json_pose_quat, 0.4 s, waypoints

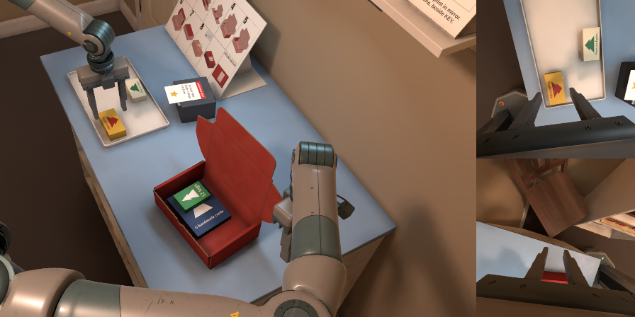R 595 -401 964, -9 -13 -99, -100 5 8, 39. L 566 297 843, 0 -1 -100, 97 -24 0, 72. Base. Camera 106 -643 1900, 47 42 -78, 74 -67 8
{"right": {"position": [0.595, -0.401, 0.964], "rotation": [0.079, 0.689, -0.720, 0.018], "gripper": 0.039}, "left": {"position": [0.566, 0.297, 0.843], "rotation": [0.002, 0.787, 0.617, -0.003], "gripper": 0.072}, "base": [0.000, 0.000, 0.000]}

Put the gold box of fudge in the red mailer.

{"right": {"position": [0.595, -0.402, 0.963]}, "left": {"position": [0.565, 0.299, 0.788], "rotation": [-0.002, 0.777, 0.630, -0.001]}}
